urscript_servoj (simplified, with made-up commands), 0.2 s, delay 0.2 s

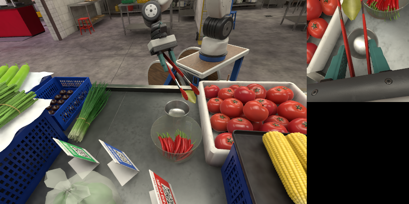R joints 90 13 121 49 52 -115, 366 -525 981, 60 -8 -80, -15 -99 -1, 36. Camera 795 -908 1277, -64 42 -64, 60 80 -7
servoj([1.5751, 0.2337, 2.1063, 0.8534, 0.9145, -2.0034])
rq_move(172)

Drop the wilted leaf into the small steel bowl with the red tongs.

servoj([1.7055, 0.3894, 2.0886, 0.8120, 0.9318, -2.2710])
rq_move(176)
